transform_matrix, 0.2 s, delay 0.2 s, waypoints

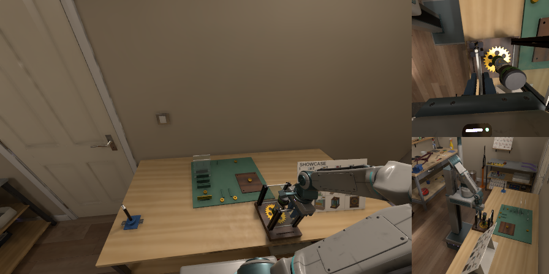R 311 -279 169, 0 0 -100, 100 3 0, 17. Base. Camera 12 142 810, 83 -7 -55, -9 -100 0
matrix: -0.025 1.000 -0.002 0.311 1.000 0.025 0.005 -0.279 0.005 -0.001 -1.000 0.169; gripper: 0.017
base: 0.000 0.000 0.000

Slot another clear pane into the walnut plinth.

matrix: -0.025 1.000 0.000 0.311 1.000 0.025 0.003 -0.279 0.003 0.000 -1.000 0.170; gripper: 0.020
base: 0.000 0.000 -0.001
